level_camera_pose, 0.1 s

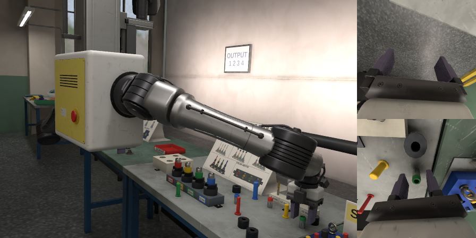R 414 418 918, 0 100 0, 69 0 -72, 42. L -285 340 1414, 0 100 0, 62 0 -79, 94. Base. Camera 458, 0 13 99, 100 -4 0
R604604480500600500569500428042 L429585603500600500562500421094 B500500500

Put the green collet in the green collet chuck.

R604604479500600500569500428009
